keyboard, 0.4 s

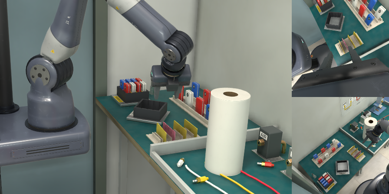R 81 501 1410, -7 82 57, 99 -3 15, 52. Base. Camera 677, 1 34 94, 100 -3 0

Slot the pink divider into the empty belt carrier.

> d17 f12 w43 k7 q12 x7
